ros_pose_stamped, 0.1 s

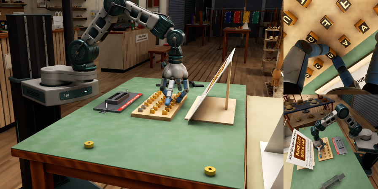R 584 270 36, 0 0 -100, 90 43 0, 17, tips 0 -18 157, 124 0 138, 0 18 157, -124 0 138. Base. Camera 1358 -717 400, -68 69 -27, 71 70 0
pose: {position: {x: 0.5843, y: 0.2700, z: 0.0361}, orientation: {x: 0.533, y: 0.846, z: 0.001, w: 0.000}}
gripper: {position: 0.0169}
thumb: {thumb_x: 0.0000, thumb_y: -0.0180, thumb_z: 0.1573}
index: {index_x: 0.1239, index_y: 0.0000, index_z: 0.1382}
middle: {middle_x: 0.0000, middle_y: 0.0180, middle_z: 0.1571}
ring: {ring_x: -0.1239, ring_y: 0.0000, ring_z: 0.1382}
base: {forward: 0.0000, left: 0.0000, turn_left: 0.000}

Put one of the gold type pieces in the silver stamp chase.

pose: {position: {x: 0.5843, y: 0.2700, z: 0.0362}, orientation: {x: 0.533, y: 0.846, z: 0.001, w: 0.000}}
gripper: {position: 0.0138}
thumb: {thumb_x: 0.0000, thumb_y: -0.0164, thumb_z: 0.1571}
index: {index_x: 0.1232, index_y: 0.0000, index_z: 0.1392}
middle: {middle_x: 0.0000, middle_y: 0.0156, middle_z: 0.1561}
ring: {ring_x: -0.1233, ring_y: 0.0000, ring_z: 0.1392}
base: {forward: 0.0001, left: 0.0000, turn_left: 0.000}
